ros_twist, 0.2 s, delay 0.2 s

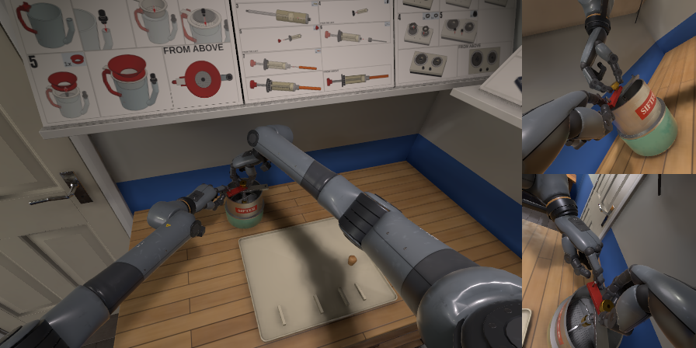R 741 -173 173, 0 1 -100, 63 78 1, 17, tips 17 30 123, 25 64 125, 6 64 124, -13 42 57. L 722 -72 119, 32 -34 -89, -61 64 -46, 0, tips 35 -77 94, 30 -110 120, 6 -40 65, -13 -37 60. Base. Camera 147 -27 743, 71 -25 -66, -33 -94 0

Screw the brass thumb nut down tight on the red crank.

right_twist: {linear: {x: -0.002, y: -0.002, z: -0.002}, angular: {x: 0.00, y: 0.03, z: -1.89}}
right_gripper: {position: 0.002}
right_thumb: {thumb_x: 0.004, thumb_y: 0.019, thumb_z: -0.010}
right_index: {index_x: -0.005, index_y: -0.005, index_z: -0.003}
right_middle: {middle_x: 0.000, middle_y: -0.009, middle_z: -0.005}
right_ring: {ring_x: 0.000, ring_y: 0.000, ring_z: 0.000}
left_twist: {linear: {x: 0.000, y: 0.000, z: 0.000}, angular: {x: 0.00, y: 0.00, z: 0.00}}
left_gripper: {position: 0.000}
left_thumb: {thumb_x: 0.000, thumb_y: 0.000, thumb_z: 0.000}
left_index: {index_x: 0.000, index_y: 0.000, index_z: 0.000}
left_middle: {middle_x: 0.000, middle_y: 0.000, middle_z: 0.000}
left_ring: {ring_x: 0.000, ring_y: 0.000, ring_z: 0.000}
cmd_vel: {linear: {x: 0.000, y: 0.000}, angular: {z: 0.00}}
